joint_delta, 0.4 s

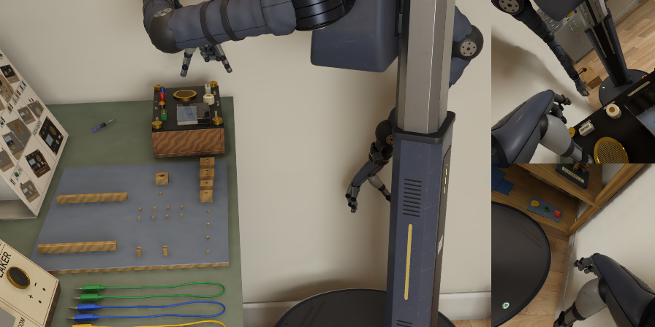R joints -44 21 -14 86 -5 -22 25, 70 -264 533, -33 -3 -94, 94 7 -33, 96, tips 15 -12 123, 21 106 124, 4 106 125, -13 107 122, -28 104 102. L joints 74 5 -81 65 111 -92 -93, 463 -57 957, -3 -3 -100, 89 46 -4, 71, tips 15 12 123, 16 -105 124, 6 -43 75, -10 -40 66, -21 -39 59. Torso joints 741. Base. Camera -473 1709 1658, 38 -81 -44, -91 -41 -4

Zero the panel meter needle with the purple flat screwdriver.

Rt500500500i500500500r500500500 L492544518519491552576477t500484500i500518496m500500500r500500499l499500500 B500500500
